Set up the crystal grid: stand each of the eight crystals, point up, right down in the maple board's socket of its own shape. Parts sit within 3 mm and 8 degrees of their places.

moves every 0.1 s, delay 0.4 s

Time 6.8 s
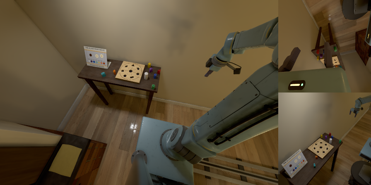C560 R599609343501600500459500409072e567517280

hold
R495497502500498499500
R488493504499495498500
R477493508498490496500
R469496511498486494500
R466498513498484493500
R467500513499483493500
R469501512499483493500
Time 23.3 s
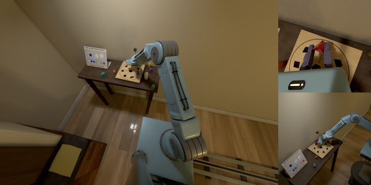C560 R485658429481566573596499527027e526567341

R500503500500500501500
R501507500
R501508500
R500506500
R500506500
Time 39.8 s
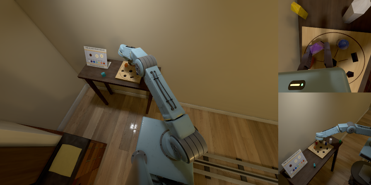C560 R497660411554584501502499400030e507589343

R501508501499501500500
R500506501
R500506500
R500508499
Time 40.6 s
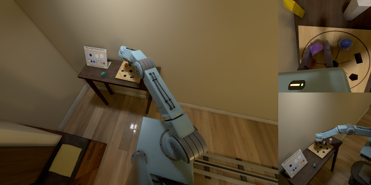C560 R497664411553584499500499400030e506594344

R501502499500500500514
hold
hold
hold
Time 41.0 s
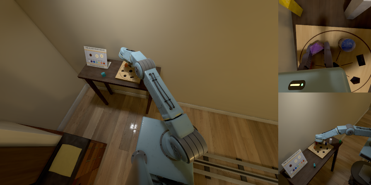C560 R497666411554584499500499400030e506595344

R499497500
R500489499
R500479498500499500500
R502472496500494499500
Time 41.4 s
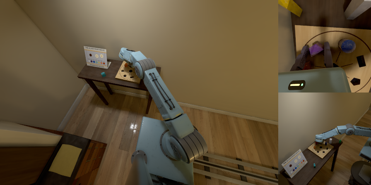C560 R498667411554584499500499400044e506595344

R504471495500489498500
R507475493500485497500
R510481491501482497500e512458488
R511487489501481497500
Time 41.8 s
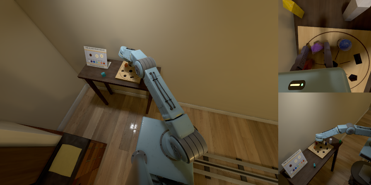C560 R498662410554584500501499400044e507591343

R511490489501482497500
R510493489501482497500
R511494489502482497500
R511496488502482497500
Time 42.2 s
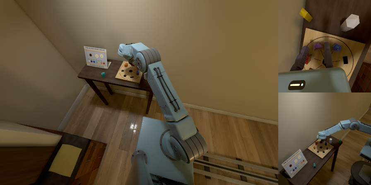C560 R501652407556582512522499403044e510574338

R510497488502482497500
R510498489502482498500
R510498488502481498500
R510499488502481498500
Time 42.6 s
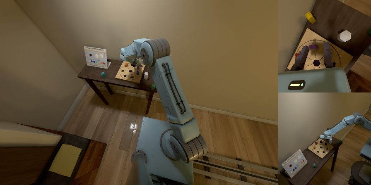C560 R505648402553579529549499413044e514560332

R510499488503482498500
R511500488503482498500e509484488
R511501487503482498500e510486490
R513502486503482498500
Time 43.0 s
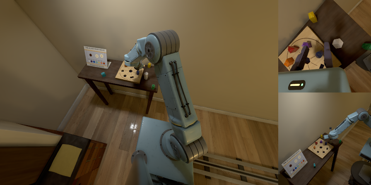C560 R510647397546577545571499429044e518550326

R513504486502483499500
R511507490502486499500
R507509494502490500500
R502506497501494500500
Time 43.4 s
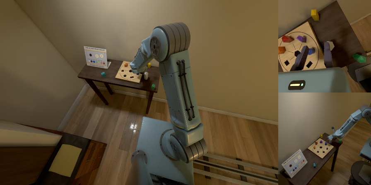C560 R514647392533573560588500452044e522543321

R501502499
hold
hold
R500509503
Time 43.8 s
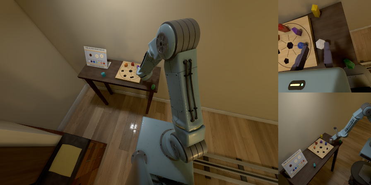C560 R519650387521571568596500471044e526541320

R501519505
R501526508
R501527508
R500521506
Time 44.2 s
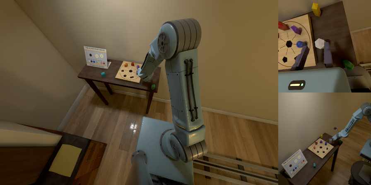C560 R519651387519571568596500473044e527541321

R500514504
R499506502
hold
R500500500
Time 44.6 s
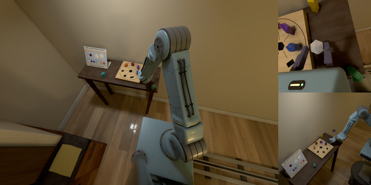C560 R519662390520571568596500473044e526549328

R500500499500500500477
R500500500
hold
hold
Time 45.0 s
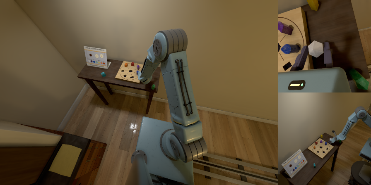C560 R519664391519571568596500473044e525552331

R500500500
hold
hold
hold
